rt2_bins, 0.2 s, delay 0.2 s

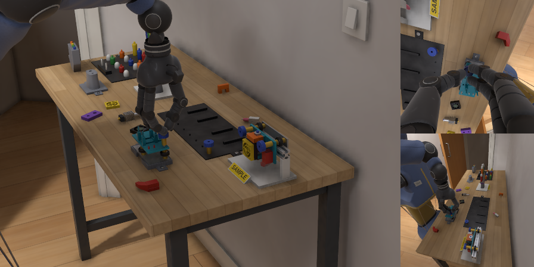R 640 -212 102, 0 0 -100, -92 -39 0, 2, tips 0 -14 177, 15 11 178, -15 11 178. Base. Camera 449 -1667 759, 17 89 -42, 98 -21 -5

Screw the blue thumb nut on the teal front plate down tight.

0 128 128 132 129 129 152 241 128 128 128 128 129 128 128 128 128 128 128 128
